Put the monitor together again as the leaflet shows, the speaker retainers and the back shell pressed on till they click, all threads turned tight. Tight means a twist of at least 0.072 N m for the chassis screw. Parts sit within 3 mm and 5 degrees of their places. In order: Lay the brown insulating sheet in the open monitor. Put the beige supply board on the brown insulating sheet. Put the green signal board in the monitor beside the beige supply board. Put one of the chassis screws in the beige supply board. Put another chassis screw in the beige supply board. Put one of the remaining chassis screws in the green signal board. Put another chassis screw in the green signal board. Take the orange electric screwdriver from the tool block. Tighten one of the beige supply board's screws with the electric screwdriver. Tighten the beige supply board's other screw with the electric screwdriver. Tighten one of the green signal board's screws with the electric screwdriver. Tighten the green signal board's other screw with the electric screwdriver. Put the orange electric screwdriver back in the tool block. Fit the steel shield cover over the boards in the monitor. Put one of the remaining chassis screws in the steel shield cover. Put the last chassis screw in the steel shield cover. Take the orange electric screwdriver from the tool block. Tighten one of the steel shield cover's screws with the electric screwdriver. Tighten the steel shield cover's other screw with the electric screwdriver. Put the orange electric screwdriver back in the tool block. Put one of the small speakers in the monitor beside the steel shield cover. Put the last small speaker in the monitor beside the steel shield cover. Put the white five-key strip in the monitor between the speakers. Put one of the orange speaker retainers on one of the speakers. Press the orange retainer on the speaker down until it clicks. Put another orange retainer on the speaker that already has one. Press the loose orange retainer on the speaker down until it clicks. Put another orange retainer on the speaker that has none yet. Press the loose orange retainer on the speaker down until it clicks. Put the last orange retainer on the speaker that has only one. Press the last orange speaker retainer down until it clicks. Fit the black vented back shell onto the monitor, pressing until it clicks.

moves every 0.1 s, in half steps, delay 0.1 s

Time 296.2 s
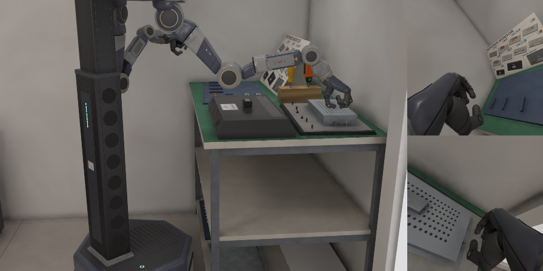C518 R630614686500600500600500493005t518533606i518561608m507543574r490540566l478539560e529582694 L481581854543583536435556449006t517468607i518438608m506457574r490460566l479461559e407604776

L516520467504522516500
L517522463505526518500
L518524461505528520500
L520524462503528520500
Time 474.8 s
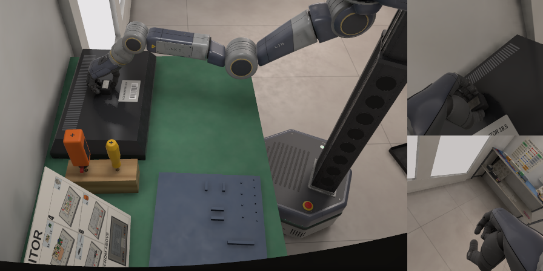C553 R573718686500600500458500591005t518533606i518561608m507543574r490540566l478539560e615686593 L434715460498600500600502497026t515474624i521433625m504433625r487433622l472435609e537674449

hold
hold
L504516499
L504518499
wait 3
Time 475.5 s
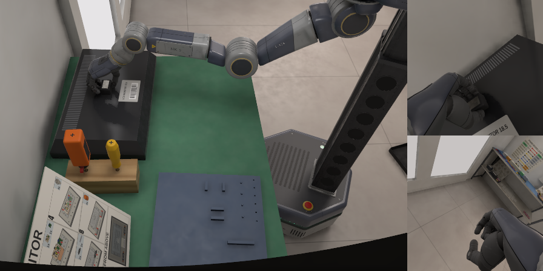C553 R573718686500600500458500591005t518533606i518561608m507543574r490540566l478539560e615685593 L433715460498600499600502498026t515474624i522433625m504433625r487433621l472436609e537674449

L505522497
L505524497
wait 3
L505528497
L505530497
Lt504462484r501505499
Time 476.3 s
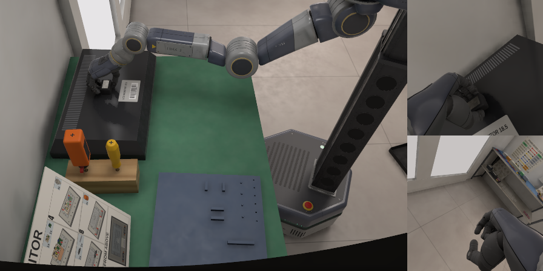C553 R573718686500600500458500591005t518533606i518561608m507543574r490540566l478539560e615685594 L433716460497600499600503497026t515474624i522433625m504433625r487433621l472436609e537674449

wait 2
L504532499
L504536499
L505540497
L505540497501500496500
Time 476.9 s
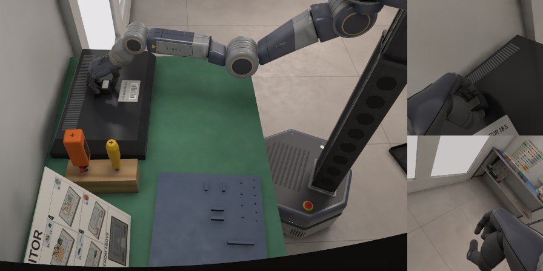C553 R573718686500600500458500591005t518533606i518561608m507543574r490540566l478539560e615685594 L433716460497600499600503497026t515474624i522433625m504433625r488433622l472436609e537674449

L504542499
L504544499
hold
L504546499
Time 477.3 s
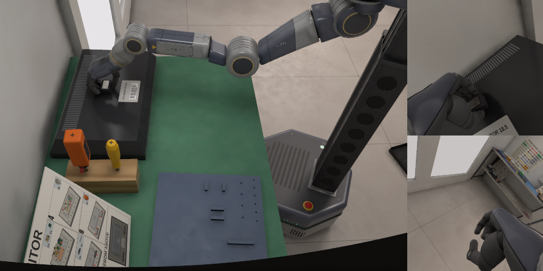C553 R573718686500600500458500591005t518533606i518561608m507543574r490540566l478539560e615685594 L433716460497600500600503498026t515475624i522434625m504434625r488434621l472436609e537673449

hold
hold
L506548500
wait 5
L504538499
L504528499
L504516499
